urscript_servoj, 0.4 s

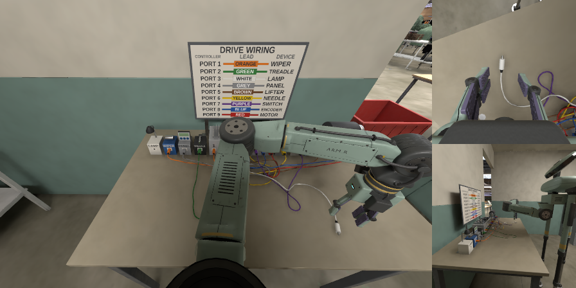R joints 4 99 81 108 -102 -96 84, 461 -399 78, -2 1 -100, 31 95 0, 57. Torso joints 602. Base. Head 0 40. Camera 241 0 541, 77 0 -64, 0 -100 0
servoj([0.0709, 1.7218, 1.4100, 1.8890, -1.7887, -1.6736, 1.4702])
rq_move(135)
set_torso([0.602])
set_base([0.000, 0.000, 0.0000])
set_head([0.0004, 0.6966])

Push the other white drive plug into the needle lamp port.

servoj([0.0794, 1.7136, 1.4145, 1.8930, -1.7768, -1.6625, 1.4616])
set_base([0.000, 0.000, -0.0001])
